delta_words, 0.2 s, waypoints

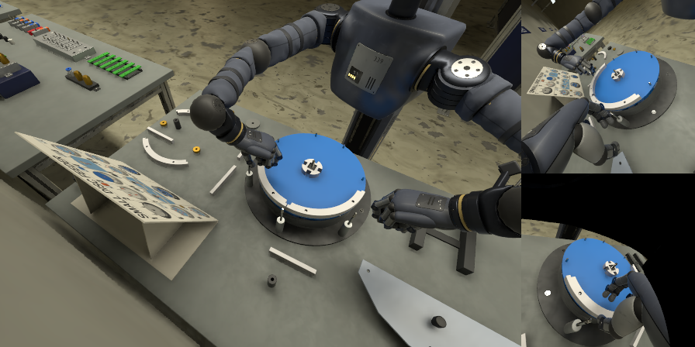R 8 503 416, 5 100 0, 99 -5 10, 31, tips 15 24 124, 23 70 125, 7 70 125, -10 41 64, -22 39 58. L 296 469 224, 0 100 0, 80 0 -60, 32, tips 15 -23 124, 24 -70 125, 6 -70 125, -10 -40 66, -22 -40 59. Base. Camera 641, 1 80 60, 100 -1 0

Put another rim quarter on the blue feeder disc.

R left 13 up 32 away 19 cw 7 open 1t500500500i500500500m500500500r500499501l500500502 L away 1 tipaway 0 open 1t500499500i500501500m500501499r500500500l500500500 B500500500
